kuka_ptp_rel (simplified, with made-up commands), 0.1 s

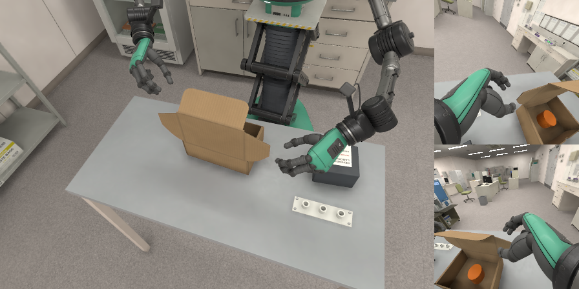R joints 83 64 -80 101 76 -24 58, 618 -159 261, 21 70 -69, 97 -9 21, 41, tips 15 19 124, 23 75 125, 6 74 125, -10 40 66, -22 40 59. L joints 50 36 -25 67 88 -56 14, 661 211 178, -1 -81 -59, -100 0 2, 40, tips 15 -19 124, 24 -75 125, 6 -74 125, -10 -40 66, -21 -39 59. Torso joints 247. Base. Camera 1055 270 747, -50 -32 -80, -43 90 -9

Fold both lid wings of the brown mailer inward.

R: PTP_REL {A1 -4.47, A2 -2.42, A3 4.61, A4 -5.97, A5 9.81, A6 -2.79, A7 -11.08}
R: GRIP(40.7)
L: PTP_REL {A1 -0.08, A2 0.01, A3 0.03, A4 0.00, A5 0.04, A6 0.02, A7 -0.07}
L: GRIP(39.8)
